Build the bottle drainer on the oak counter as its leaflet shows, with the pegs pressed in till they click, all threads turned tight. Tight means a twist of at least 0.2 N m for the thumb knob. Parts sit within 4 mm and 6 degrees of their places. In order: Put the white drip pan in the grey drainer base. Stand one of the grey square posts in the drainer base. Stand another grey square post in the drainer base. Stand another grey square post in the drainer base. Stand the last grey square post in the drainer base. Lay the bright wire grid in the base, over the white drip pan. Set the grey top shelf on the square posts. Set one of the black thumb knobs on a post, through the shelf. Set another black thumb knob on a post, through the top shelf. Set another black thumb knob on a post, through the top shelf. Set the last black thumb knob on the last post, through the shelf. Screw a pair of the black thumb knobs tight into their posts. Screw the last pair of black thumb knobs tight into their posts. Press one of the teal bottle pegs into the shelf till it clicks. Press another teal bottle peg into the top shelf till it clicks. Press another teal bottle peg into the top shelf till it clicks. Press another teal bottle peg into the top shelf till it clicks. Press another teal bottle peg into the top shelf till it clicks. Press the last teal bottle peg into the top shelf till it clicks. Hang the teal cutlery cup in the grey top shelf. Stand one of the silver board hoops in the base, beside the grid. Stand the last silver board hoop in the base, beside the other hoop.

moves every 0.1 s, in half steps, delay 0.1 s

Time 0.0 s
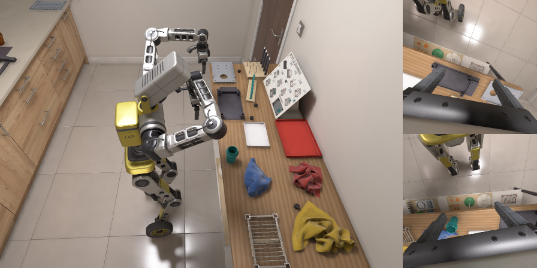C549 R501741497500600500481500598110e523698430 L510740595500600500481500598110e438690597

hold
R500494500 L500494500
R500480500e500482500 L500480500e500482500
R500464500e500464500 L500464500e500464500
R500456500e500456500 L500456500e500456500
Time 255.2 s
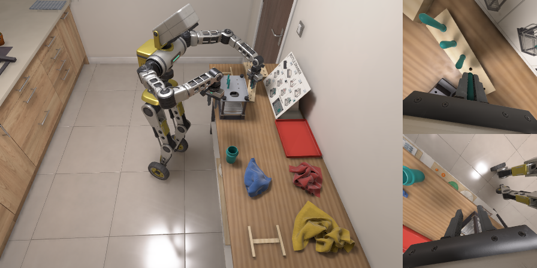C549 R526756525500600500417500556033e467707484 L604793620500600500554500416011e553724668

L449412518
L435420518
L424428515500502503500
L415436507
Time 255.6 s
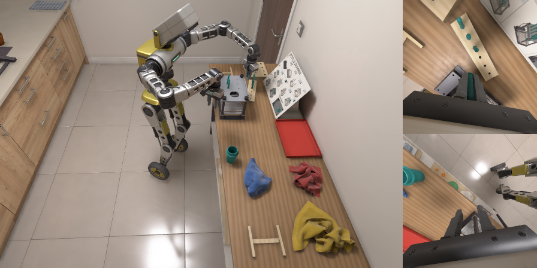C549 R526756525500600500417500556033e467707484 L590773624501600500554499416011e547714682

L411442497501502501500
L411450480e485478521
L410454466499502501500
L416460452
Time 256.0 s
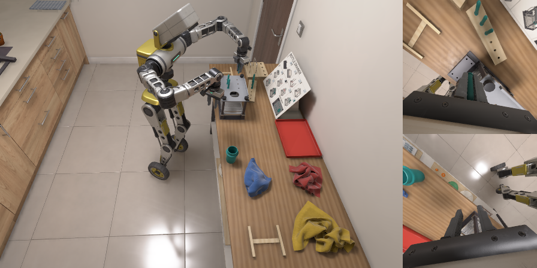C549 R526756525500600500417500556033e467707484 L574763622501600500553500415011e544711687

L423468439500502503500
L434480428
L444492429501502501500
L462510447e519490454
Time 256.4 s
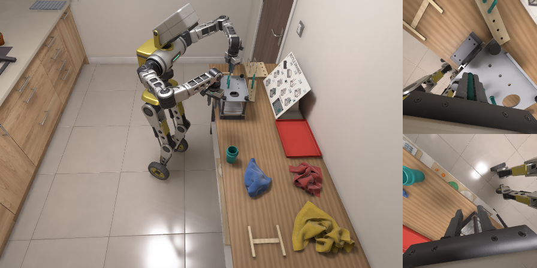C549 R526756525500600500417500556033e467707484 L558757609500600500552500415011e546707681

L480522469e511498474
L493516487e504500490
L499506496
hold
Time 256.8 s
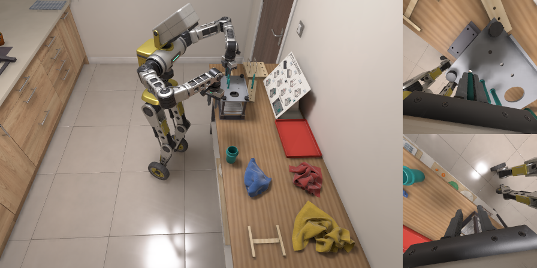C549 R526756525500600500417500556033e467707484 L554760603500600500552500414011e549706675

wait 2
L500504500
L500510500
L500512500
L500512500
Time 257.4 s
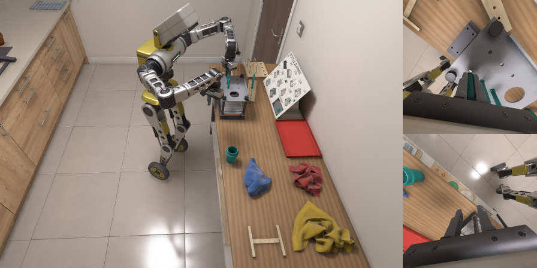C549 R526756525500600500417500556033e467707484 L554761603500600500551500414011e549706674

L500512500
L500512500
hold
hold
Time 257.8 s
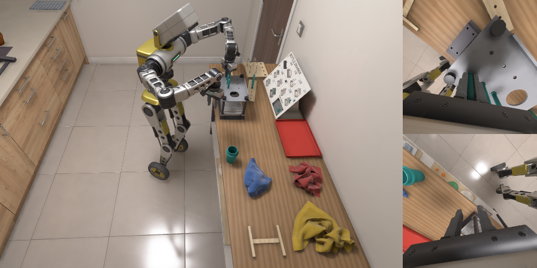C549 R526756525500600500417500556033e467707484 L554763603500600500552500414011e549707675

hold
L501510499
L501516499
L501520499
L501522499
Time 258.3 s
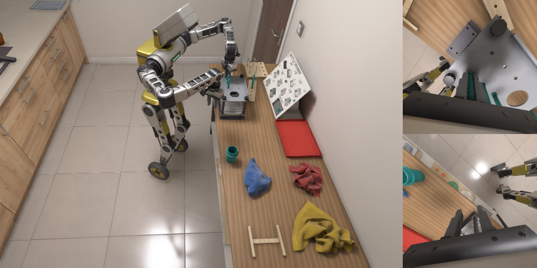C549 R526756525500600500417500556033e467707484 L554764603500600500552500414011e550708674

L501514499
L500502500499500499512
L500500500
hold
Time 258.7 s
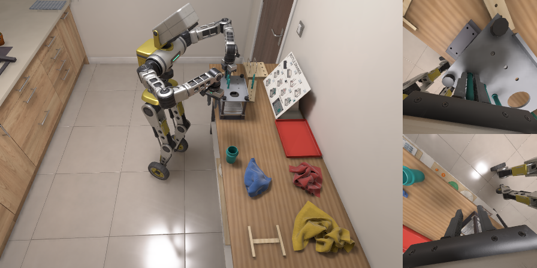C549 R526756525500600500417500556033e467707484 L554765603500600500551500414024e550708675

hold
hold
hold
L501478499
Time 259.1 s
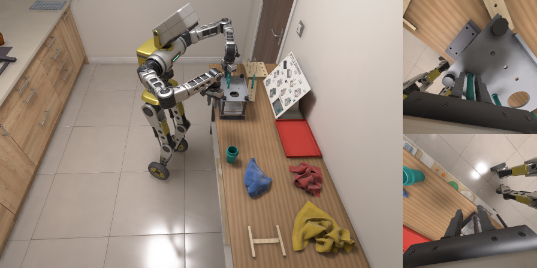C549 R526756525500600500417500556033e467707484 L554765603501600500551500414023e549708675

L500456500
L499440499
L500436500
L507442504e493472502
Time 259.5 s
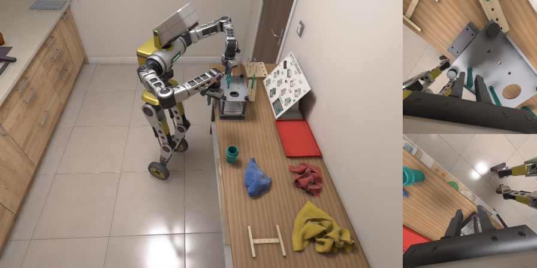C549 R526756525500600500417500556033e467707484 L554753603501600500552499414023e549704675

L519456510
L543482522
L566510533500498503504
L580530541
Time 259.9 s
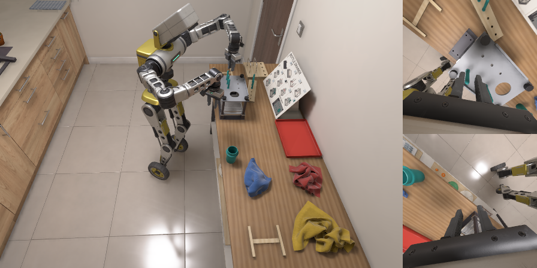C549 R526756525500600500417500556033e467707484 L562749607500600500552500415027e548703677

L586538544
L587542545
L587544545500498497500e499518510
L586546544e503514500
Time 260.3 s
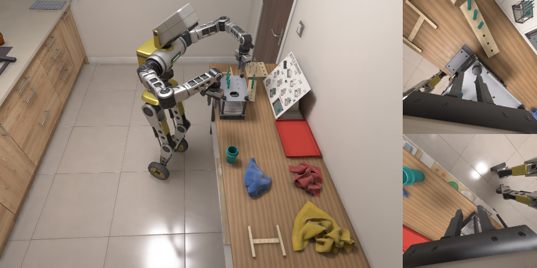C549 R526756525500600500417500556033e467707484 L581758616499600500553500415027e547708680

L584550542e506516494
L583554541501498499500
L578560540
L568568533
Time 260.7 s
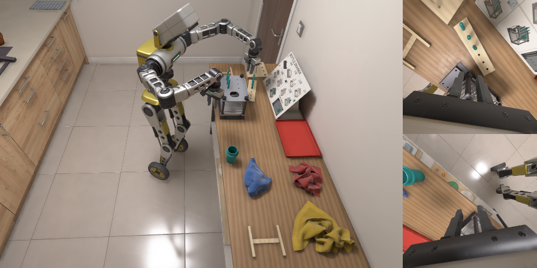C549 R526756525500600500417500556033e467707484 L597767624499600500554500416027e548711679

L557572527
L537564516499498499500
L519548507
L506526500
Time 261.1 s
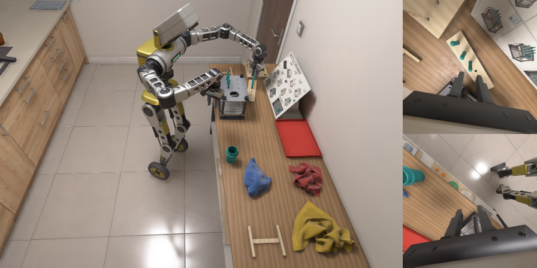C549 R526756525500600500417500556033e467707484 L607781630499600500555500416027e551718674

hold
L500500500
hold
L500504500
L500522500
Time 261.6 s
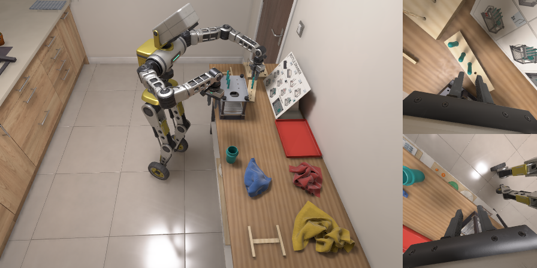C549 R526756525500600500417500556033e467707484 L607783630500600500555500416027e551719674

L500542500
L501560501e503518491
L500566500
L500558500
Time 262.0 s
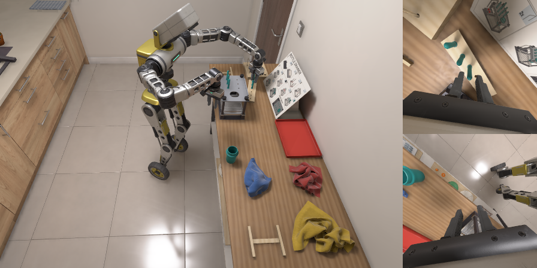C549 R526756525500600500417500556033e467707484 L607793630500600500555500416027e551723672

L500544500
L500534500
L500528500
L500518500
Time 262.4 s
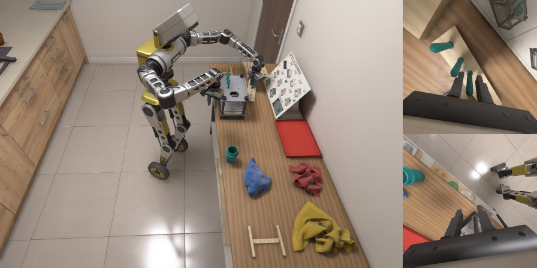C549 R526756525500600500417500556033e467707484 L607802630500600500555500416027e551727671

hold
hold
L500498500501500499473
hold
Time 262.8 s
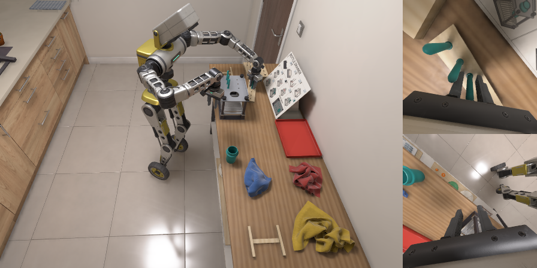C549 R526756525500600500417500556033e467707484 L607804630500600500555500416027e551728670

hold
hold
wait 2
L500478497
L500454489
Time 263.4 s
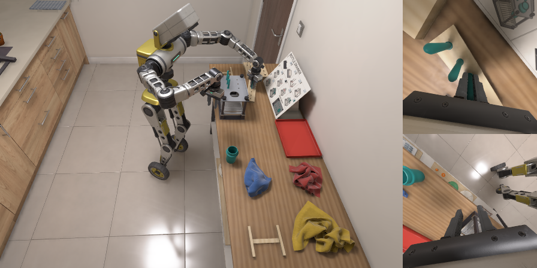C549 R526756525500600500417500556033e467707484 L607804630500600500555500416011e551728671

L499438463
L500434436500502500500
L496430418e515466453
L490426415e512464450
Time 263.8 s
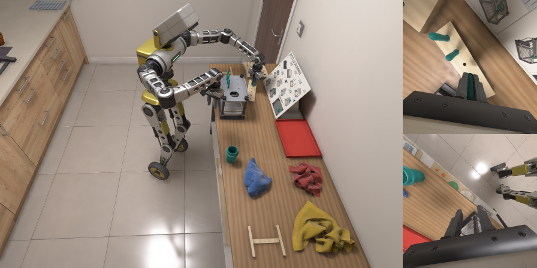C549 R526756525500600500417500556033e467707484 L607791620501600500554500416011e553721665

L480424417500502500500e509464453
L472424420499502501500
L463426423
L456426427
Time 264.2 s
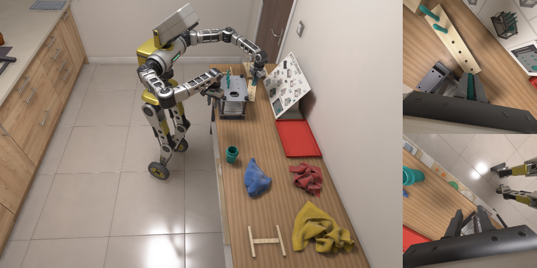C549 R526756525500600500417500556033e467707484 L602774603500600500553500415011e555714656

L445426433500502500500
L434430439e497460477
L423438445
L416452452
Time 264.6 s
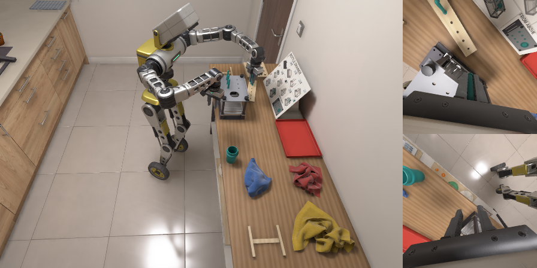C549 R526756525500600500417500556033e467707484 L592760590501600500552499415011e554708652

L420476462500502500500
L432504473
L454526484
L479536493
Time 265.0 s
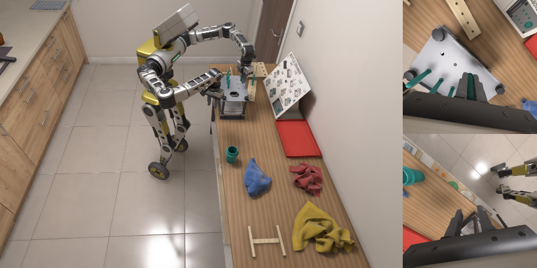C549 R526756525500600500417500556033e467707484 L575755582501600500552499414011e554704651

L493526499
hold
hold
hold
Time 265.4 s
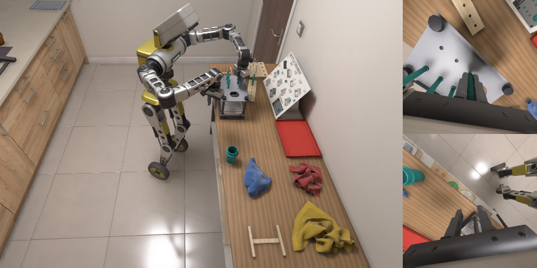C549 R526756525500600500417500556033e467707484 L572760581501600500552500414011e554707651

L503504500
L503508500e499496501
L500512500
L500510500
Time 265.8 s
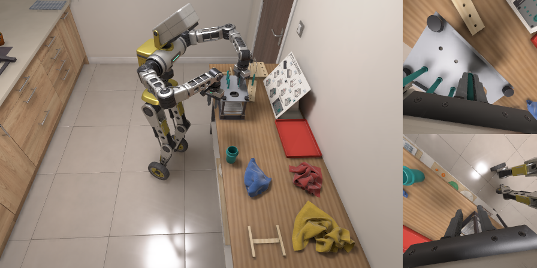C549 R526756525500600500417500556033e467707484 L572761581501600500552500414011e554706651

L500512500
L501512501
L500510500
hold
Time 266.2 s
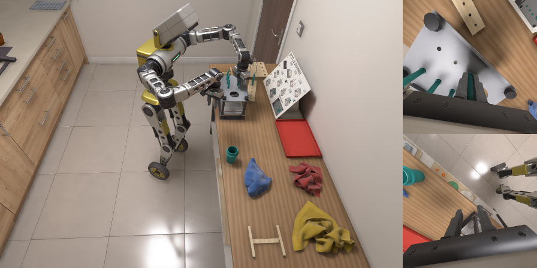C549 R526756525500600500417500556033e467707484 L572763581501600500552500414011e554707651

hold
hold
L500510500
L500516500
L500520500
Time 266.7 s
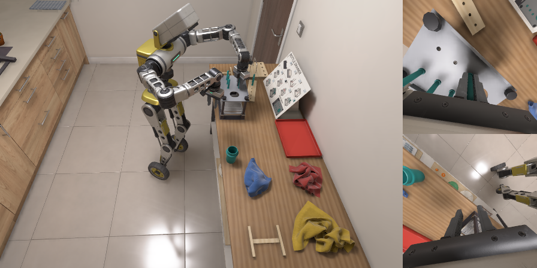C549 R526756525500600500417500556033e467707484 L572764581501600500552499414011e554708651

L500522500500500503500
L500516500
L500504500501500501512
L500500500
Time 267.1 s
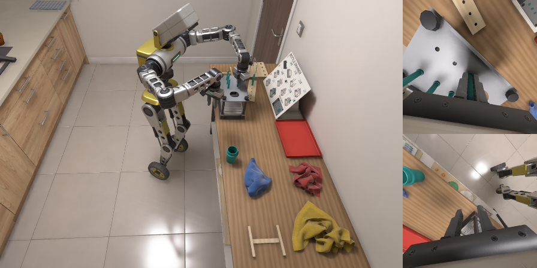C549 R526756525500600500417500556033e467707484 L572765581500600500552500414011e554708651

hold
hold
hold
hold
L500476500
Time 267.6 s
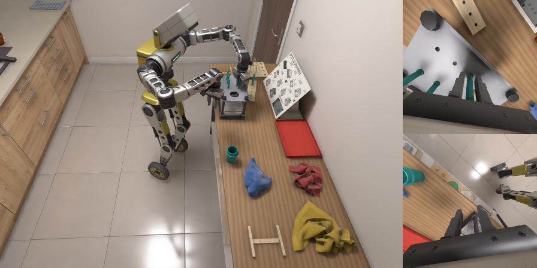C549 R526756525500600500417500556033e467707484 L572765581500600500552500414023e554708651

L500452500
L500434500
L501430501e493466499
L507438510e493470504
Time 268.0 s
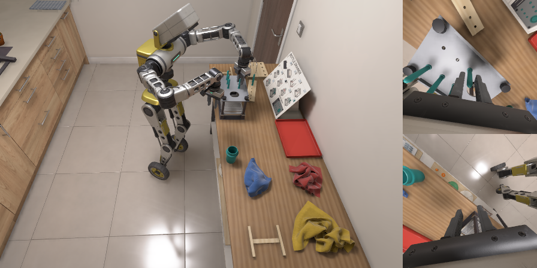C549 R526756525500600500417500556033e467707484 L572754581500600500552500414023e554705650

L515454522e495482514
L531486549e496498535
L545516571500498500504e497510555
L552538584
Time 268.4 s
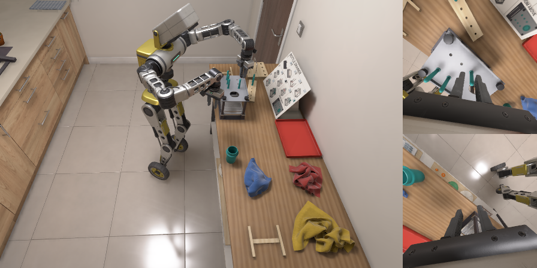C549 R526756525500600500417500556033e467707484 L577748588500600500552500414025e553701654

L554548585
L554554585
L552556584500498500500
L552558584e491524544
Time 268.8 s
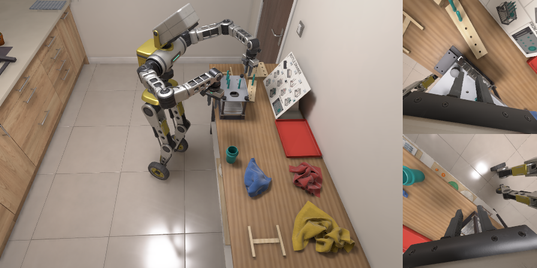C549 R526756525500600500417500556033e467707484 L589758606500600500552500415027e552707667

L551558583
L552558581
L551560580500498500500
L549560578
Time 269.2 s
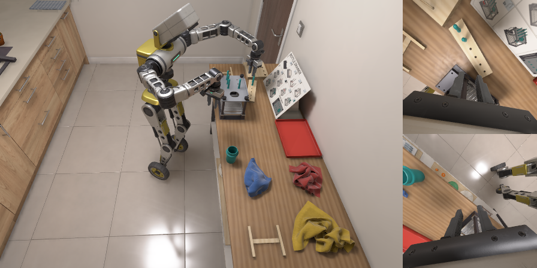C549 R526756525500600500417500556033e467707484 L601772626500600500554500416027e549714677

L545558574
L536548557
L525536538
Re500500500 L513520518e501500499
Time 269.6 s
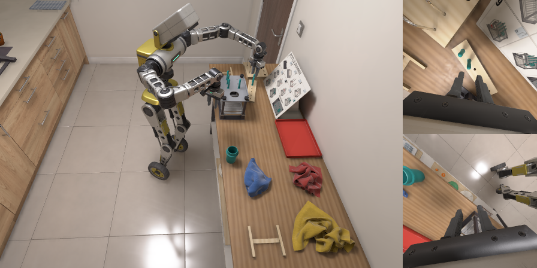C549 R526756525500600500417500556033e467707484 L609783639499600500554500416027e549719678

hold
hold
hold
L499522499
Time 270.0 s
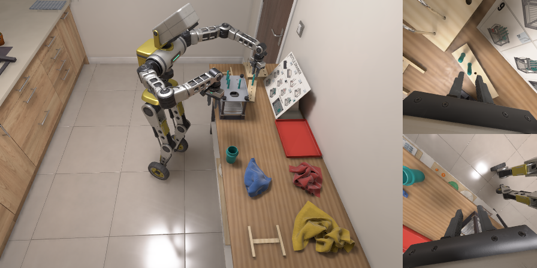C549 R526756525500600500417500556033e467707484 L610784640500600500554500416027e549719678

L497544500500498500500
L497562500
L499566499
L499558499
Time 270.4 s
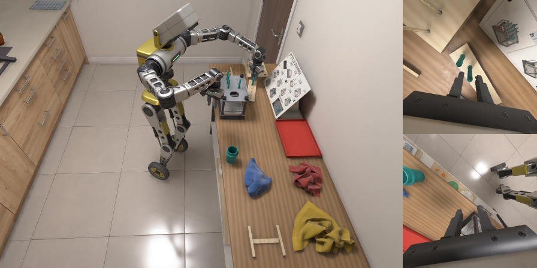C549 R526756525500600500417500556033e467707484 L609794640500600500555500416027e549722677

L501544499
L501534499
L500528500
L500516500
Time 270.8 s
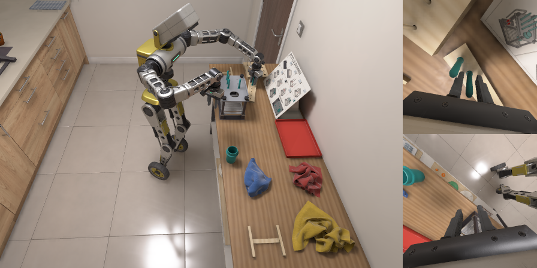C549 R526756525500600500417500556033e467707484 L609803639500600500555500416027e550727675

L500506500
hold
L500500500500500500473
hold
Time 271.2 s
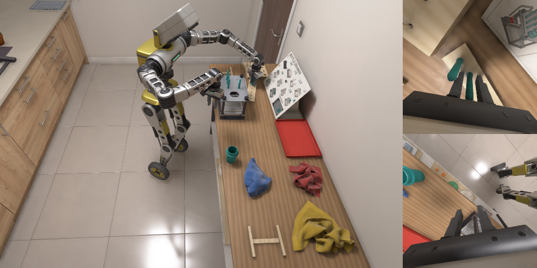C549 R526756525500600500417500556033e467707484 L609804639500600500555500416027e550728675

hold
hold
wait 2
L500476497
L498454490
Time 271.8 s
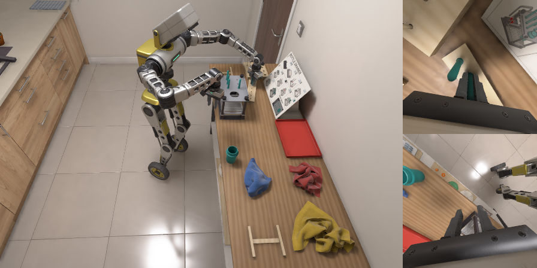C549 R526756525500600500417500556033e467707484 L609803639500600500555500416011e550727675

L498438465e504466493
L496434438
L492430420500502500500
L484428415
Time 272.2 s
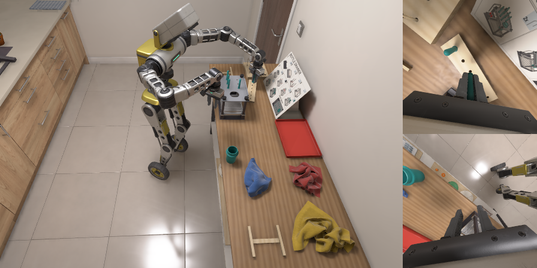C549 R526756525500600500417500556033e467707484 L609790630500600500554500416011e551722673

L477426417
L469424420500502500500
L459424424
L452424429e502460474
